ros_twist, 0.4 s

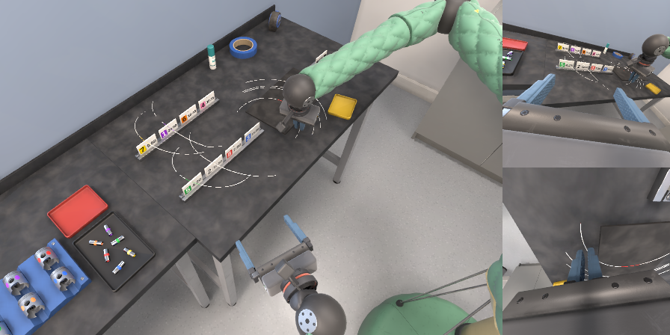R 625 -539 34, -10 -29 -95, 94 -33 0, 8. L 690 -96 156, 56 -80 -21, -81 -59 8, 110. Camera 675 193 826, 9 -56 -82, -99 -14 -1

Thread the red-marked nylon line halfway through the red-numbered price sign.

right_twist: {linear: {x: -0.001, y: -0.002, z: -0.006}, angular: {x: 0.00, y: 0.00, z: 0.03}}
right_gripper: {position: 0.009}
left_twist: {linear: {x: 0.000, y: 0.000, z: 0.000}, angular: {x: 0.00, y: 0.00, z: 0.00}}
left_gripper: {position: 0.110}
